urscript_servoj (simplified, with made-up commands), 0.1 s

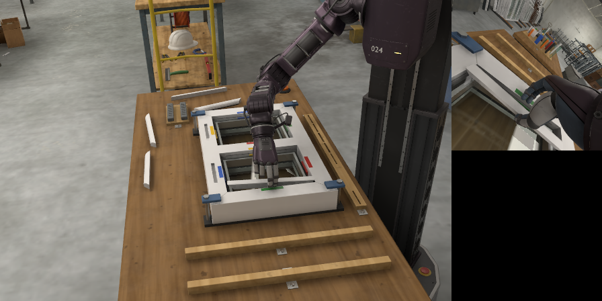R joints 33 33 -36 90 53 -61 -13, 538 -120 925, 4 4 -100, 74 67 6, 29, tips 13 18 105, 20 58 105, 5 60 105, -8 34 55, -18 33 50. Torso joints 766. Base. Camera 1432 483 1675, -65 -55 -52, -62 78 -5
servoj([0.5817, 0.5679, -0.6209, 1.5724, 0.9309, -1.0726, -0.2328])
rq_move(164)
set_thumb([0.013, 0.018, 0.105])
set_index([0.020, 0.058, 0.105])
set_middle([0.005, 0.060, 0.105])
set_ring([-0.008, 0.034, 0.055])
set_little([-0.018, 0.033, 0.050])
set_torso([0.766])
set_base([0.000, 0.000, 0.0000])

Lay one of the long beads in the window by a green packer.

servoj([0.5813, 0.5503, -0.6488, 1.5186, 0.9089, -1.0804, -0.2479])
rq_move(154)
set_thumb([0.012, 0.018, 0.105])
set_index([0.021, 0.064, 0.108])
set_ring([-0.009, 0.034, 0.055])
set_torso([0.765])
set_base([0.000, 0.000, 0.0001])
